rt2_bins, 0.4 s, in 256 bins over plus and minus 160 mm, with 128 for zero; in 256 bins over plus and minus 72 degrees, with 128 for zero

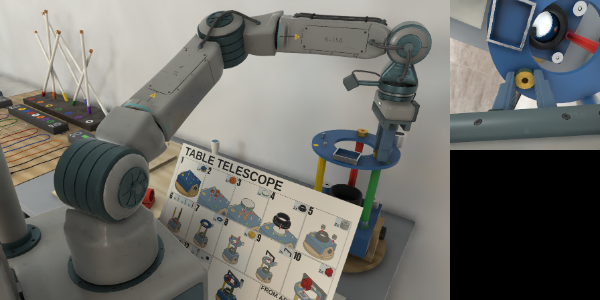R 579 -187 290, 0 1 -100, 75 66 1, 23. Base. Camera -87 -481 619, 56 69 -45, 78 -63 1

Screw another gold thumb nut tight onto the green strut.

0 128 128 128 128 128 149 176 128 128 128
